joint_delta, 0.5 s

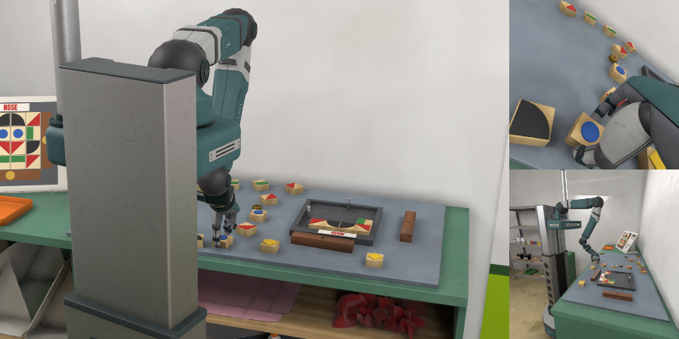R joints -13 79 131 -68 10, 362 91 32, 0 11 -99, 100 9 1, 22, tips 15 21 124, 15 72 125, 7 44 67. Torso joints 869. Base. Camera -1081 -833 821, 82 47 -33, 51 -86 2

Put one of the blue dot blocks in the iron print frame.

R456501500483161485t500504499i500495499m500500500 B500500500
